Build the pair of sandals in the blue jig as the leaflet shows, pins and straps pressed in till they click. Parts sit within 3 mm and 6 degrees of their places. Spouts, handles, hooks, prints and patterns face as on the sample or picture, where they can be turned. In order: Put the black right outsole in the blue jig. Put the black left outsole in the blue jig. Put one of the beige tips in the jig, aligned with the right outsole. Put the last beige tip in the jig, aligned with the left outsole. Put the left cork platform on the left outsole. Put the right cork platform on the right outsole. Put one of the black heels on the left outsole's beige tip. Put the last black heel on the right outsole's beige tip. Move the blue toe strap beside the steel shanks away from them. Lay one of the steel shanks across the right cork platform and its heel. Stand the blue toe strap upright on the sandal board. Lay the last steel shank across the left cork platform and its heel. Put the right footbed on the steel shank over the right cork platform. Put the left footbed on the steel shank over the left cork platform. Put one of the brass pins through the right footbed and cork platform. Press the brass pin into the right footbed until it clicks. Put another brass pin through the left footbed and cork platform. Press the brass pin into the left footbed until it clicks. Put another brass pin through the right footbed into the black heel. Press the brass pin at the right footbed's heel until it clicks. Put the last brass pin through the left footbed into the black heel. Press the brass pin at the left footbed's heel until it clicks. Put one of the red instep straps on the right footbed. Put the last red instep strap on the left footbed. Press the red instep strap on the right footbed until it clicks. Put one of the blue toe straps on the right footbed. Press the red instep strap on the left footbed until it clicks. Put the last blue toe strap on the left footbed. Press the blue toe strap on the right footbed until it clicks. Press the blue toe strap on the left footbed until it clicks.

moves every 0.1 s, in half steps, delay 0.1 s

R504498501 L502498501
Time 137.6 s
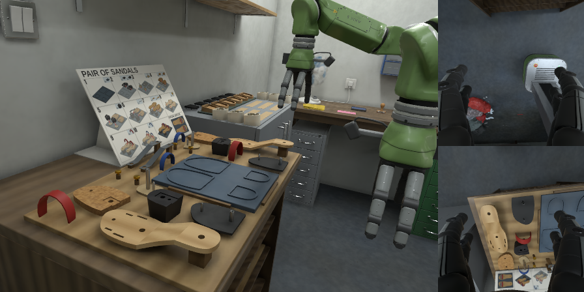C519 R559538466500600500450500414126t518426647i518574647m482574647r482426647e634491456 L571561353500600500550500586126t518574647i518426647m482426647r482574647e644526358

R504492501 L502492501
R504478501e498480501 L504478501e498482501
R504462501e498464501 L504462501e498466501
R504452501e498454501 L504452499e498458501
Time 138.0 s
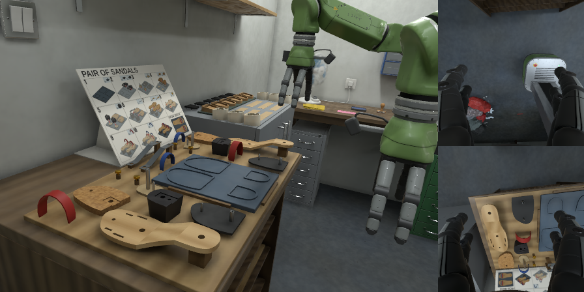C519 R559535466500600500450500414126t518426647i518574647m482574647r482426647e634489456 L571558353500600500550500586126t518574647i518426647m482426647r482574647e644524358

R504454501e498456501 L504454499e496456501
R504464501e498462501 L502462501e498464501
R504480501e498478501 L502480501e498480501
hold
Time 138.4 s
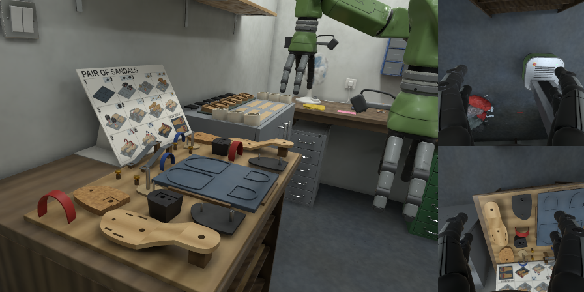C519 R559526466500600500450500414126t518426647i518574647m482574647r482426647e634479456 L572549353500600500550500586126t518574647i518426647m482426647r482574647e644514358

hold
hold
hold
hold
B503502500
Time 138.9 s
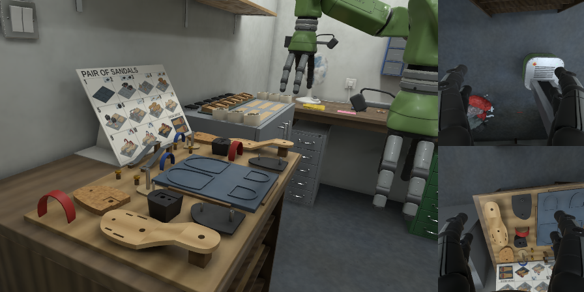C519 R559527466500600500450500414126t518426647i518574647m482574647r482426647e634479456 L571549353500600500550500586126t518574647i518426647m482426647r482574647e644514358

B509505501
B516510503
B523515505
B530519505
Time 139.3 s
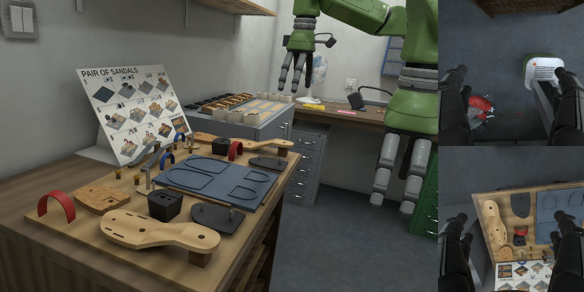C519 R554526466500600500450500413126t518426647i518574647m482574647r482426647e626479455 L568548352499600500550500587126t518574647i518426647m482426647r482574647e637514357

B537523506
B542526507
B546529508
L502498499 B550531508
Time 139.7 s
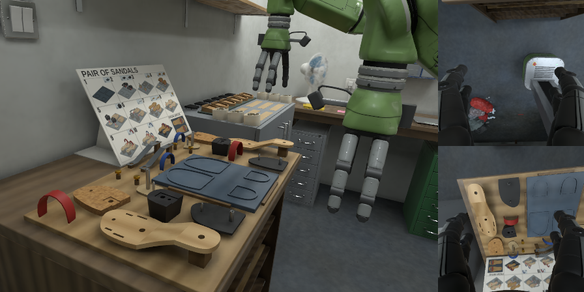C519 R533527462500600500452500412126t518426647i518574647m482574647r482426647e605479453 L548549349500600500548500588126t518574647i518426647m482426647r482574647e617514356

B553533509
B554534509
B555535510
B555534509
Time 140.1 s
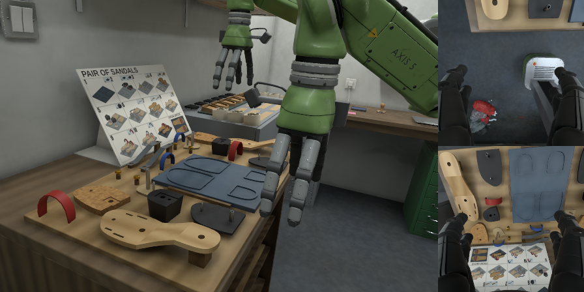C519 R505527457500600500454500411126t518426647i518574647m482574647r482426647e576479449 L523549344500600500546500589126t518574647i518426647m482426647r482574647e591514352

R504498499 B553533509
B550531509
B547530508
B543527507
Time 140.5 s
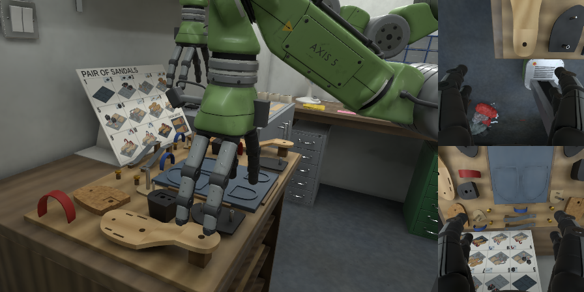C519 R476527450500600500457500410126t518426647i518574647m482574647r482426647e549479445 L498549338500600500543500590126t518574647i518426647m482426647r482574647e567514348

B538523506
B532520506
B525516505
B518511503
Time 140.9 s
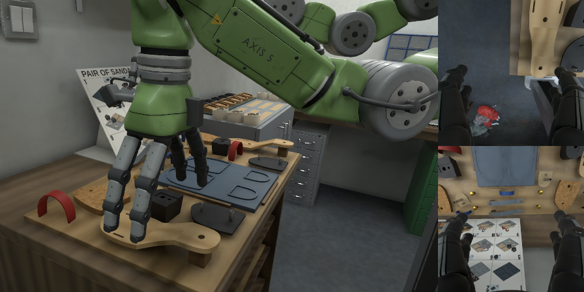C519 R457527445501600500458500409126t518426647i518574647m482574647r482426647e532479442 L481549333500600500542500591126t518574647i518426647m482426647r482574647e552514346

B511506502
hold
hold
hold
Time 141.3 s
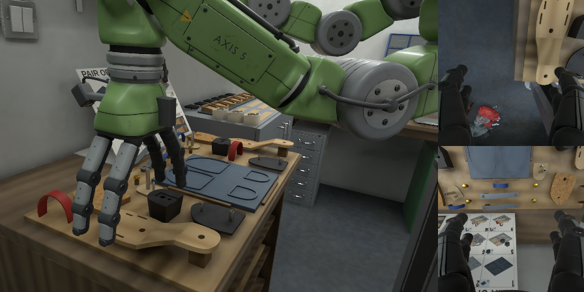C519 R452527444501600500459500409126t518426647i518574647m482574647r482426647e529479441 L477549332500600500541500591126t518574647i518426647m482426647r482574647e549514345

hold
hold
hold
hold
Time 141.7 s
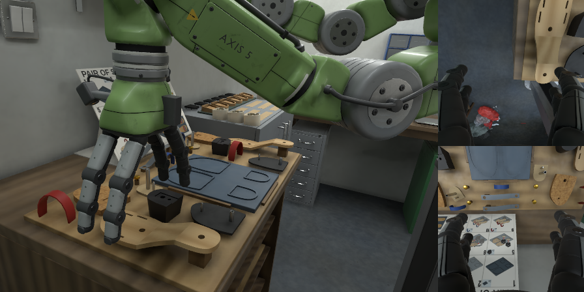C519 R453527444500600500459500409126t518426647i518574647m482574647r482426647e528479441 L477549332500600500541500591126t518574647i518426647m482426647r482574647e548514345

hold
hold
hold
R509498502500498500500t500501500i500499500m500499500r500501500 L502500501500502500500t500499500i500501500m500501500r500499500
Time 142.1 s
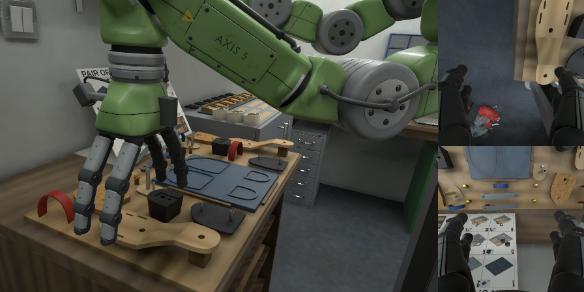C519 R453527444500600500459500409126t518426647i518574647m482574647r482426647e529479441 L477549332500600500541500591126t518574647i518426647m482426647r482574647e548514345

R513500503500496500500t500507500i500494500m500494500r500506500 L497506503500506500500t500493500i500507500m500507500r500493500
R528500503501488502500t500512500i500488500m500488500r500512500 L491514507498514501500t500488500i500512500m500512500r500488500
R545500504501480502500t500511500i500489500m500489500r500511500 L485520513499522502500t500489500i500512500m500512500r500488500
R562504506501474502500t500509499i500489499m500489499r500511499 L483524519499528504500t500491500i500511500m500511500r500489500
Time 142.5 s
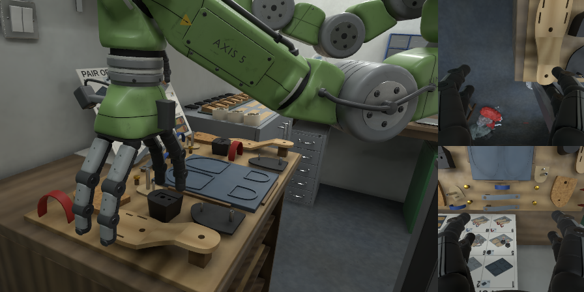C519 R456527444499600500464500407114t518435647i518565647m482565647r482435647e534483441 L475551333500600499548501588114t518565647i518435647m482435647r482565647e547517345

R571510507499472502500t500506500i500489500m500489500r500511500 L482526526497534505500t500494500i500511500m500511500r500489500
R572520507499470502500t500505500i500489500m500489500r500511500 L484528538495536505500t500495500i500511500m500511500r500489500
R572528507501468502500t500505500i500488500m500488500r500512500 L487528549495536505500t500495500i500511500m500511500r500489500
R571532507502468501500t500506500i500489500m500489500r500511500 L492528560495534505500t500493500i500511500m500511500r500489500
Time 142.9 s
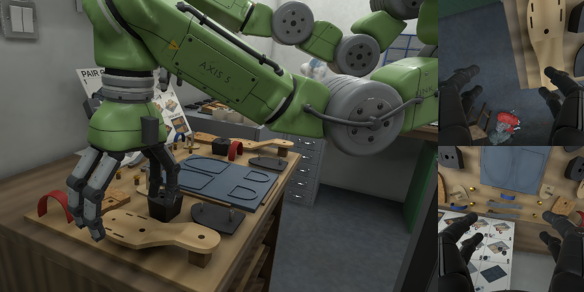C519 R470530446497600499485499401093t518443647i518552647m482552647r482448647e548491442 L471557339497600498568504573093t518557647i518448647m482448647r482552647e545522347

R571534507502470499500t500508500i500489500m500489500r500511500 L496526568495534504500t500492500i500511500m500511500r500489500
R571534507500470500500t500509500i500488500m500488500r500512500 L500522573495536504500t500492500i500511500m500511500r500489500
R571534507501470502500t500509500i500488500m500488500r500512500e565546501 L500516575495536504500t500492500i500512500m500512500r500488500e503508510
R571534507502468501500t500509500i500488500m500488500r500512500 L502508574495536504500t500491500i500512500m500512500r500488500
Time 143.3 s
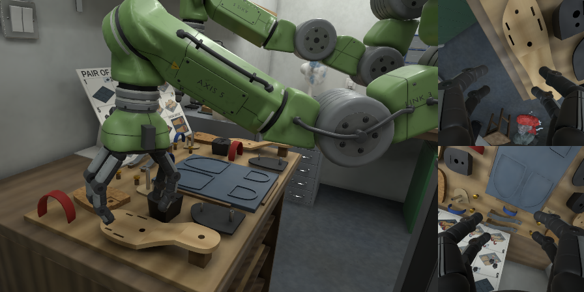C519 R482536447495600500504500400073t518451647i518541647m482541647r482459647e559496442 L469563352494600495582508556074t518549647i518459647m482459647r482541647e546526349

R571534507502468501500t500509500i500488500m500488500r500512500 L506502573495534504500t500491500i500512500m500512500r500488500
R570534505502470501500t500511500i500488500m500488500r500512500 L511498570495534504500t500490500i500512500m500512500r500488500
R570536505502470501500t500512500i500494500m500494500r500506500 L518500565495536504500t500488500i500506500m500506500r500494500
R570534505502470501500t500512500i500495500m500495500r500505500 L527498559494536502500t500488500i500506500m500506500r500495500
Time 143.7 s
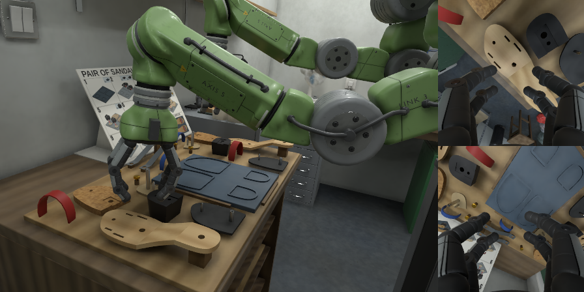C519 R498544449492600500529502404045t518465647i518525647m482525647r482475647e577509441 L470564369490599492595512530046t518536647i518474647m482474647r482526647e547526353

R570534505501468502500i500499500m500499500r500501500 L538498554494534502500t500488500
R570534505502468501500t500510497i500482494m500482494r500518494 L551500548494534502500t500490497i500518495m500518495r500482495
R570534505502470501500t500502500i500499500m500499500r500501500 L559500542492536502500t500498500i500501500m500501500r500499500
R570534505502470501500t500506499i500492498m500492498r500508498 L566500527492536500500t500499500
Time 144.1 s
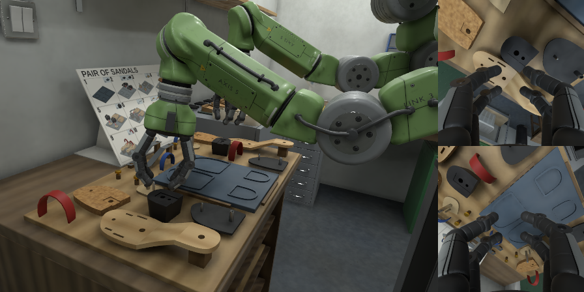C519 R513551450490600499550504414023t518477646i518516645m482516645r482484645e592516440 L479564380486598490599515503022t518522646i518484645m482484645r482516645e554527353

R570534505502470501500t500500501i500508502m500508502r500492502 L568500514492534500500t500500501
R568534506504470501500 L566506500492534500500
R568534506505470503500t500499501 L561510489491534498500r500501500
R568534504503470503500i500503501m500503501r500497501 L559516479491532498500
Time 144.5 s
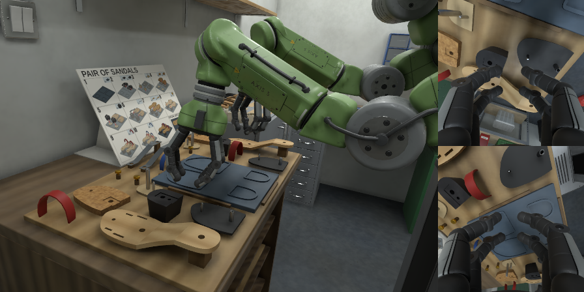C519 R527559451489599499568507427026t518478646i518520646m482520646r482480646e608520437 L492565382482598488596515477028t518522646i518479647m482479647r482522647e565527347

R568534504502470501500 L558516476490530501500
R568534504504470501500 L555518474492522500500
R568534506505470503500 L549518476494514502500
R564534505505474503500e537514483 L542518480494506502500e530516467
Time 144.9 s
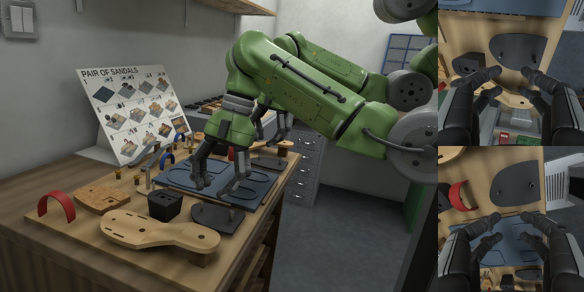C519 R541566453487599499582511444028t518478647i518522647m482522647r482478647e624522432 L504568378479597485590513458028t518522646i518478647m482478647r482522647e575528338

R553534504502478501500e525510487 L533518485496502501500e520520476
R536530502502484501500 L518518491e512518484
R519524501502490501500e518512491 L511516495e507514490
R508514500 L506510498
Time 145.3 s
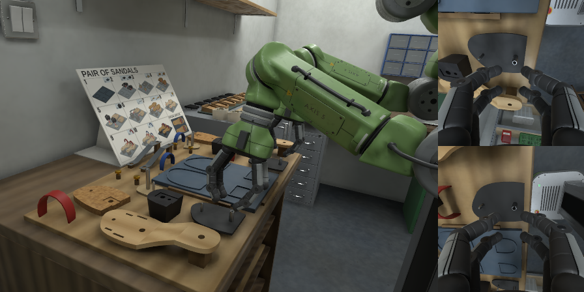C519 R551573453485599499589513457028t518478647i518522647m482522647r482478647e631526428 L510572375478596484589513456028t518522646i518478647m482478647r482522647e579531334

R502506501500500500500 L500504500
hold
hold
R500500500
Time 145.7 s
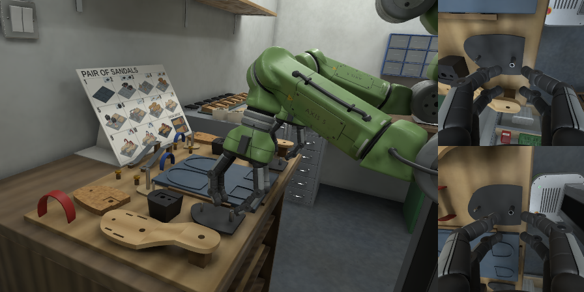C519 R551574454485599499590513457028t518478647i518522647m482522647r482478647e632526428 L510573375478596484589513456028t518522646i518478647m482478647r482522647e579532334

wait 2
R498506499e499512502 L499506498501498502500e500498500
R498514499e499510502 L497512497502498501500e505506496
R498526499 L499526496
R499534498t500503500i500497500m500497500r500503500 L499534498t500498500i500503500m500503500r500497500
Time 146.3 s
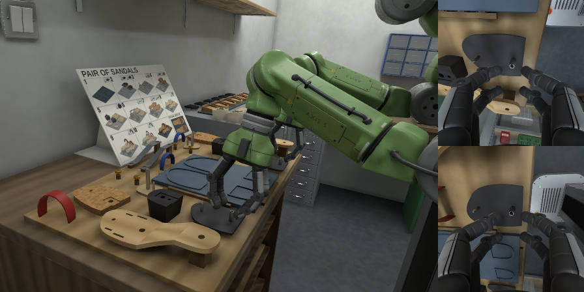C519 R551577453485599499590513457028t518478647i518522647m482522647r482478647e632527428 L510576374478596485589514457028t518522646i518478647m482478647r482522647e580533334

R500530500t500505500i500495500m500495500r500505500 L500530500t500495500i500506500m500506500r500495500
R500520500t500505500i500495500m500495500r500505500 L500518500r500495500
Rt500505500i500495500m500495500r500505500 L500508500t500495500i500506500m500506500r500495500
Rt500505500i500495500m500495500r500505500 Lt500495500i500506500m500506500r500495500
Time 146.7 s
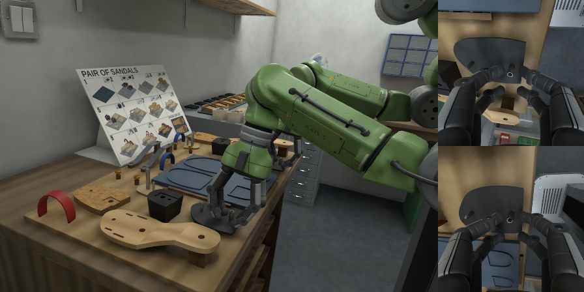C519 R551582453485599499590513457018t518483647i518518647m482517647r482483647e632529428 L510580374477596485589514457017t518517646i518484647m482484647r482517647e580535334

R500500500t500505500i500495500m500495500r500505500 Lt500501500i500506500m500506500r500495500
Rt500505500i500495500m500495500r500505500 Lt500501500i500506500m500506500r500495500
Rt500505500i500495500m500495500r500505500 Li500501499m500506500r500495500
Rt500501500i500495500m500495500r500505500 Lm500506500r500495500
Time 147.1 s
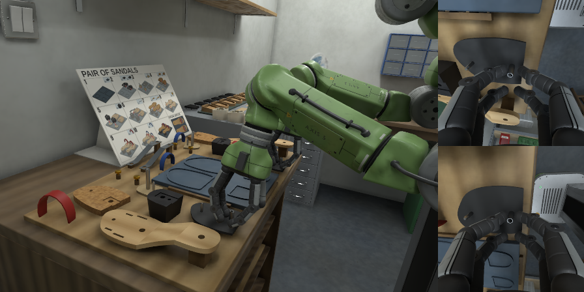C519 R551582453485599499590513457008t518489647i518513647m482512647r482488647e632529428 L510580374477596485589514457014t518517647i518488648m482491647r482511647e580535334

Ri500499500m500495500r500505500 Lm500505500r500495500
Rm500494500r500506500 Lr500494500
Rt500503499i500496499m500498499r500502499 Lt500497499i500505498m500505497r500496498
Rt500507497i500490496m500494496r500506496 Lt500493498i500511497m500510495r500491496
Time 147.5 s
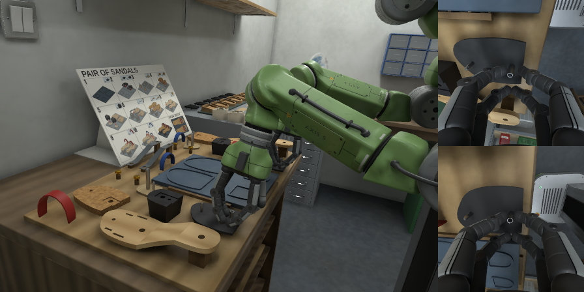C519 R551581453485599499590513457008t518488647i518512647m482507647r482493647e632529428 L510580374477596485589514457014t518517647i518487647m482494647r482507647e580535334

Rt500512495i500484493m500488493r500512493 L500500500t500492498i500512496m500511495r500490495
Rt500513494i500481491m500485492r500515492 Lt500493498i500511496m500512495r500489495
R500498500i500482492 Lt500492497i500511495m500513494r500487494
R500488500 L500492500t500491497i500512495m500515493r500486493
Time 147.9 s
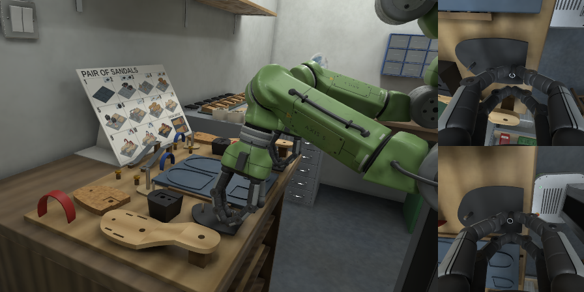C519 R551582453485599499590513457005t518490647i518511647m482506645r482494645e632529428 L510580374477596485589514457006t518514646i518492646m482496646r482507647e580535334

R496472499e491504507 L500480500t500491496i500513494m500516492r500484492
R478446494e470508519 L500464500t500490496i500515493m500517491r500483492e495498505
R451424489e445504532 L502454499e493498506
R418422481499500498500 L500460500
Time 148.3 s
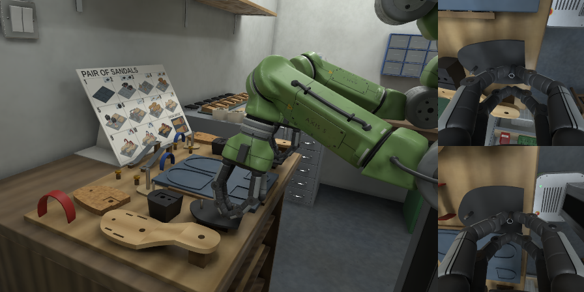C519 R548574453485599499589513457005t518490647i518511647m482506645r482495645e630530430 L510575374477596485589514457005t518513646i518492646m482496646r482507646e580534334

R391438474 L498474501
R375474471497500497500
R373508469
R380536471498500499500
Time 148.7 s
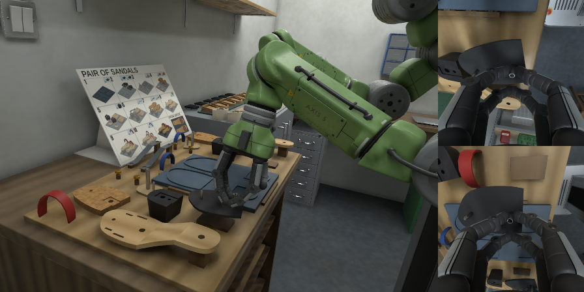C519 R521565446488599498590510457005t518490647i518511647m482506645r482494645e601529438 L510570374478596485589514457005t519513646i518492646m482496646r482507646e579533335

R395550475 L502498499
R425544484
R457532489
R484518496
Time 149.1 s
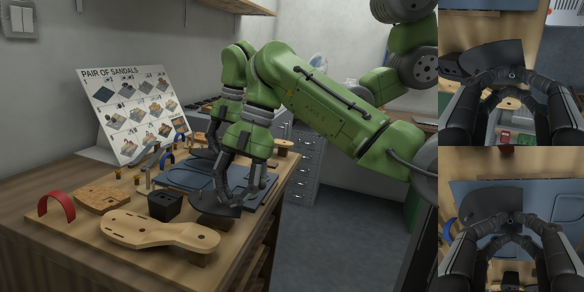C519 R505573442489599498590509457005t518490647i518511647m482506645r482494645e587531439 L509570374478596485589514457005t519513646i518492646m482496646r482507646e579533335

hold
hold
hold
hold
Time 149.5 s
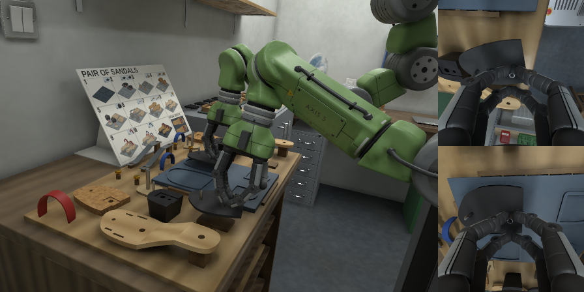C519 R504575442488599497590510457005t518490647i518511647m482506645r482494645e586533439 L510570374478596485589514457005t519513646i518492646m482496646r482507646e579533335

hold
R500502500499500498500
R500506500497500497500
R498510501496502493500
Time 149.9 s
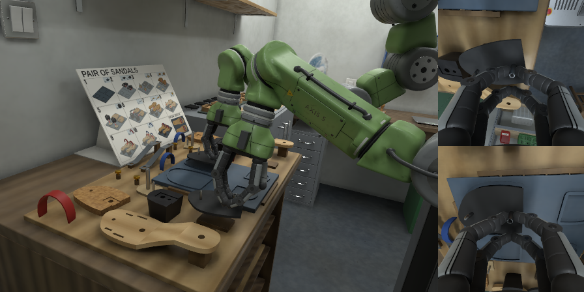C519 R504576442489599497590508457005t518490647i518511647m482506645r482494645e585533439 L510570374478596485589514457005t519513646i518492646m482496646r482507646e579533335

R498510501496502493500
R498510501496502493500
R498510501
R498508501498500499500
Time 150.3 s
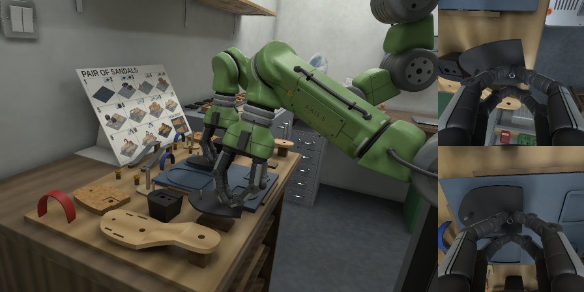C519 R503578442494600494590502456005t518490647i518511647m482506645r482494645e582532440 L510570374478596485589514457005t519513646i518492646m482496646r482507646e579533335

R500508500
R500508500500500500500
R502508499
R502506499
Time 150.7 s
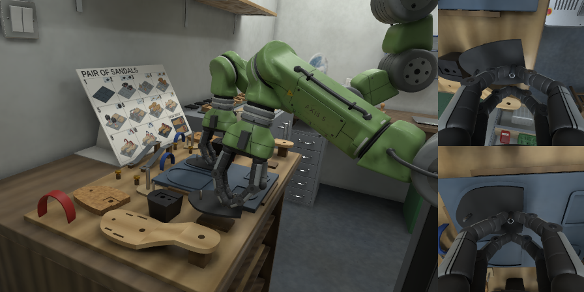C519 R503580442495600493590502456005t518490646i518511647m482506645r482494645e581533440 L510570374478596485589514457005t519513646i518492646m482496646r482507646e579533335

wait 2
Rt500509496i500487494m500490495r500510495
R502498499t500503499i500495499m500496499r500504499
Rt500499500i500501500m500501500r500499500
Rt500499500i500501500m500501500r500499500
R502496499t500498500i500501500m500502500r500498500
R502492501t500498500i500502500m500502500r500498500 L501496502
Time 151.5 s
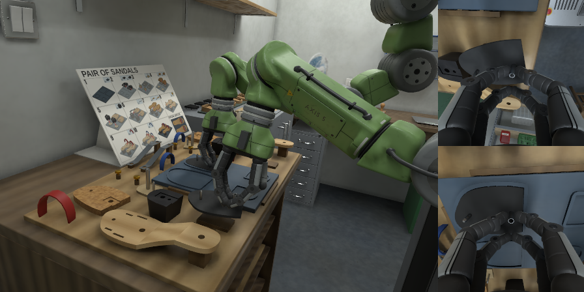C519 R502580442495600493590502456008t518489647i518513647m482507646r482493646e581533440 L510570374478596485589514457005t519513646i518492646m482496646r482507646e579533335

R498470509t500494500i500505499m500507500r500493500 L498486507
R493446519500502500500t500498500i500502499m500504500r500496500 L495474518500502500500
R481432545501504498500t500494500i500506500m500509501r500491501 L484466546498508501500
R467436576503506497500t500495500i500505500m500508501r500492501 L472464577498514501500
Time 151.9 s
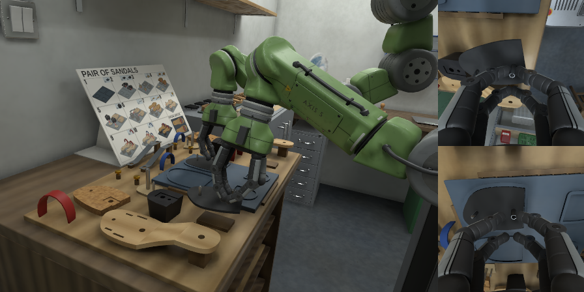C519 R501573445495600493589502455016t518484647i518516647m482512646r482488646e577528441 L508567377477596485589514456005t519513646i518492646m482496646r482507646e574531338

R453460600503508497500i500504500 L460476603498518499500
R449486614505508496500m500504500r500496500 L452492617496520499500
R447502621505508496500m500502500r500498500 L451508622496520501500
R448508618505508496500 L454520617498520501500e439500586
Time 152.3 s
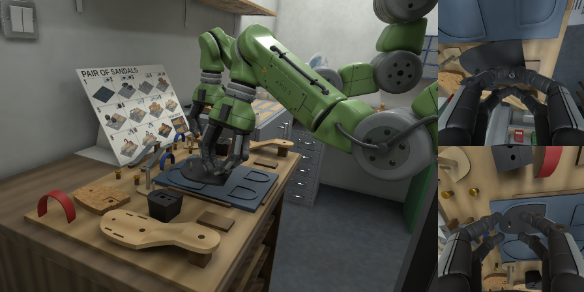C519 R491566466497600496587500450025t518479647i518520647m482519646r482481646e563521450 L499563399476596484582512445005t519513646i518492646m482496646r482507646e558530355

R453510607505508496500 L463538598500518500500
R463510589506508498500 L472548572500514500500
R476508556 L486538539
R489506528 L496520516502504501500
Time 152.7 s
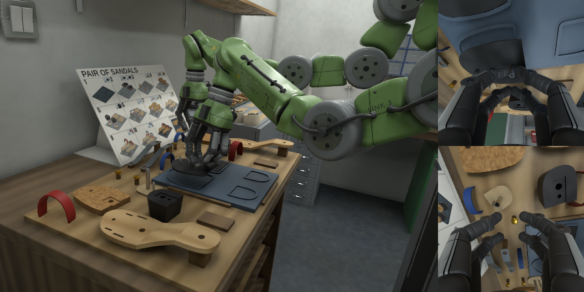C519 R481568488500600499584499446025t518479647i518520647m482520646r482480646e552515460 L491572418475596484576509436005t519513646i518492646m482496646r482507646e551532367

R498502509
R500498500
L501500498
hold
